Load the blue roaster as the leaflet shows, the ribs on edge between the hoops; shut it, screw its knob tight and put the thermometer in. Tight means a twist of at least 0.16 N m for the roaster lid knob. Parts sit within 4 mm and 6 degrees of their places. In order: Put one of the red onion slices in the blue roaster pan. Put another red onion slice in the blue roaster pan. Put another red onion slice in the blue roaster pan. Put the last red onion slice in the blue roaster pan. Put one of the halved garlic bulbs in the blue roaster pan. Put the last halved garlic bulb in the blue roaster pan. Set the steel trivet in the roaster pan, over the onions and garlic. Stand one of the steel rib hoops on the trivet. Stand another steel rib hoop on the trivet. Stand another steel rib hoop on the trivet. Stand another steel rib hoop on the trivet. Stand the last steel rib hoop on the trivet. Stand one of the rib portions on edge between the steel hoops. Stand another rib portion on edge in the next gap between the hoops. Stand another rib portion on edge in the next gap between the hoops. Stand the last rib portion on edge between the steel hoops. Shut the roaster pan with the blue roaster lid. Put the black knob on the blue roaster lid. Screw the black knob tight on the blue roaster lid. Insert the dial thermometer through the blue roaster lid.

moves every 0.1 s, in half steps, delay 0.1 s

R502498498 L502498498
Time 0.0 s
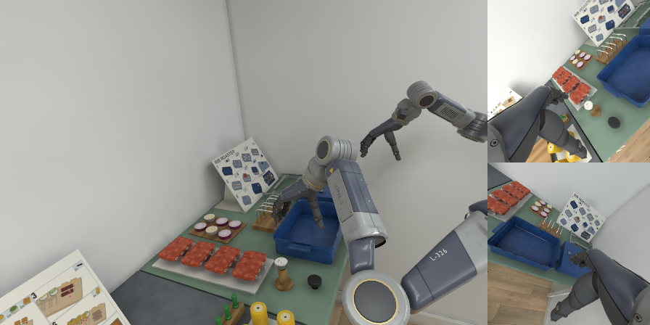C519 R610595500500600500425500566096t515488623i521606624m504606625r487607622l472604602e696582504 L525606426500600500575500434096t515512623i521394624m504394625r487393622l472396602e541597343

hold
Li501500500r500511501l500502501
Li502500500m501500500r500542494l502524507
Li502500500m502500500r502563467l506554496
Lr503549448l507560468
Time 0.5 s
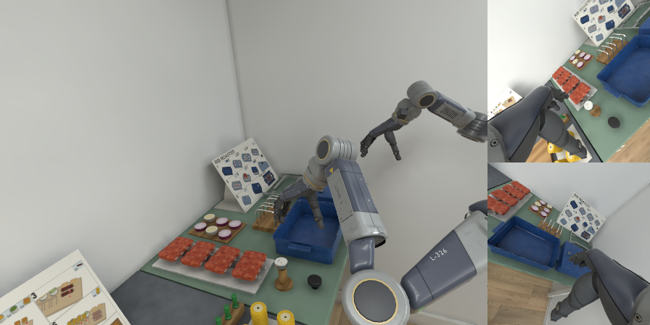C519 R610595500500600500425500566096t515488623i521606624m504606625r487607622l472604602e696582504 L525605426500600500575500434096t515512623i523395624m505394625r488439612l474425609e541597343

Ll505537455
Lr501503481l501510466
Ll500500486
Lt500499500i500502501m500501500r500500495l500499494
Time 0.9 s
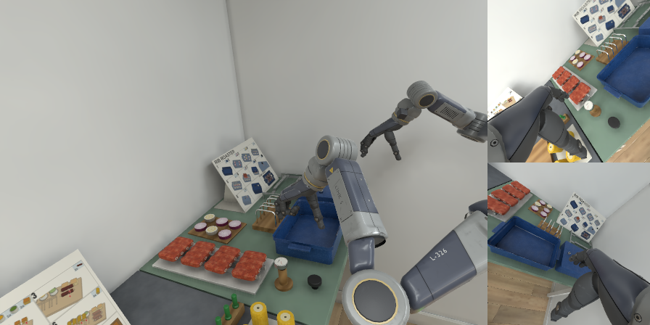C519 R610595500500600500425500566096t515488623i521606624m504606625r487607622l472604602e696582504 L525605426500600500575500434096t515512623i523394624m506394625r490460570l478462563e541597343

R495494493502498504500 L498504502500496500500t500491501i500512501m500509500
R485486486503494510500 L493510507500490500500t500489501i500514501m500512500
R476474479502490516500 L487518513500482500500t500487501i501511500m500512500
R466466474504486523500 L482524518500476500500t500495500i501503500m500505500
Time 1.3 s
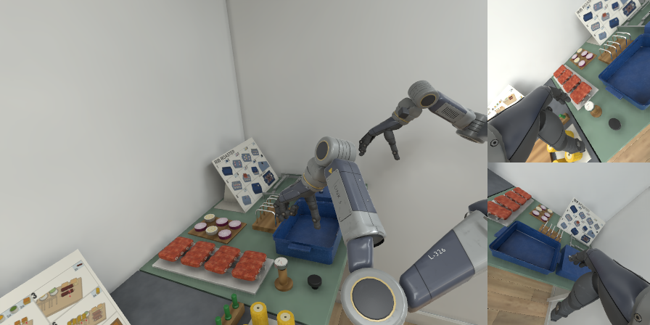C519 R607592498493600501422494562096t515488623i521606624m504606625r487607622l472604602e695583504 L524608428500600500580500440079t515501624i523409626m506406625r490460566l479461560e541598345

R461460468505484527500 L479528524500472502500t500498500i500499500m501500500
R455456465505482529500 L475532526500468502500t500490500i499505500m500505500r500499499l500500499
R453454465505480531500e480514500 L473534527502466500500t500498500i500501500m500503500r500499500l501500500
R454456463505480533500e482516498 L473534527502466500500t500489500i500504500m500506500r500500499l500500499
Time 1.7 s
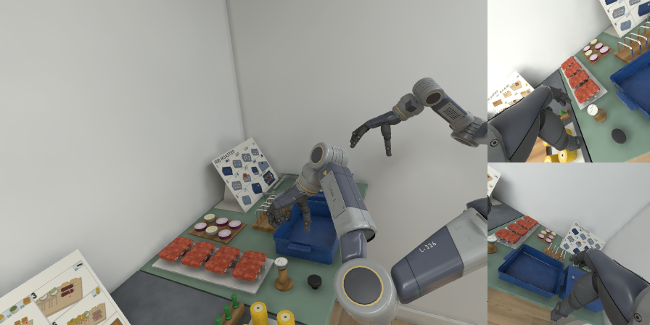C519 R596583491472596503418474550096t515488623i521606624m504606625r487607622l472604602e690585504 L518615434500600500592500461067t515493624i523412626m506410625r490460566l479461559e541599353

R454454463505482533500 L473534527500466502500t500503500i500498500m501500500r500500501l500500501
R455454465505482533500 L475532528500466502500m500499500
R459454466507482533500 L475532528500466500500e503494547
R463452466507484533500 L473534527500466500500e505492549
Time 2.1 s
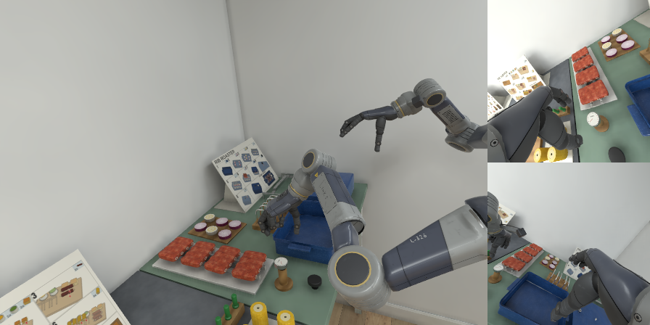C519 R584572483449586501421452537096t515488623i521606624m504606625r487607622l472604602e685590504 L512623441501600500599499487070t515495625i523410626m506410625r490460567l479461560e541599363

R471448467505486533500 L473532529500466502500l500500499e509494553
R477446467504486535500 L473532529500466502500e510494555
R483444468504488537500 L477530524502470502500
R489442469504490537500 L482526520502474500500
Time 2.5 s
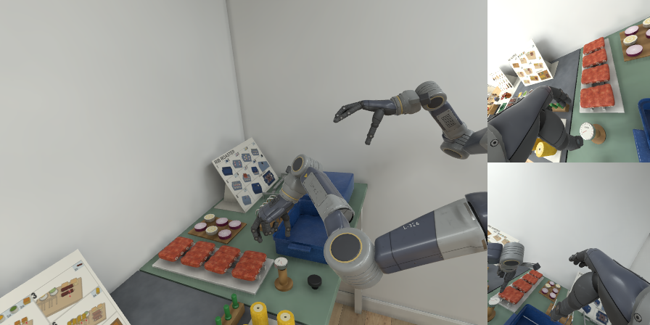C519 R578560476428569498433431527096t515488623i521606624m504606625r487607622l472604602e681596502 L505631447500600500599500512071t515496625i523410626m506410625r490460567l478461559e544598374

R493440471504490535500 L484518514500480500500
R493440471504490535500 L489512509500486502500
R497442472506492537500e479528486 L495506506
R501442472506492537500e480530484 L500502502500498500500
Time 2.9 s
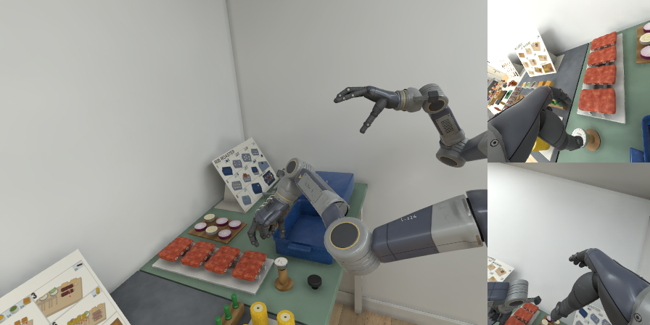C519 R575546470412548495452414520096t515488623i521606624m504606625r487607622l472604602e676602500 L503634450500600500597500523071t515496625i523410626m506410625r490460567l478461559e545597380

R504444476504494537500e476536479
R510448481502496536500e474540475
R516450484502498536500e475544471
R521452488504502539500e473544467
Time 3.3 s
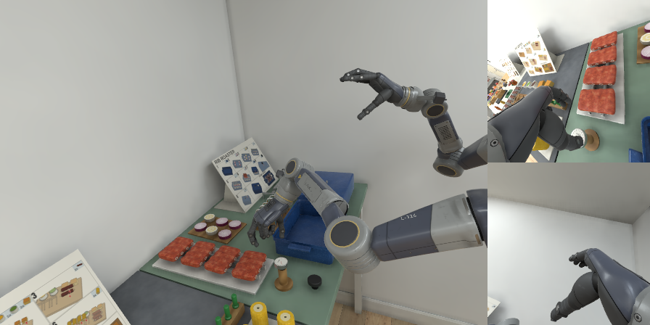C519 R577533466403522492477404516096t515488623i521606624m504606625r487607622l472604602e671609495 L503634450500600499597500524071t515496625i523410626m506410625r490460567l478461559e545596381

R527454491504504539500e474546463
R531456493502504536500e472546457
R535460494502506536500e471546453
R537464496502508536500e469546449
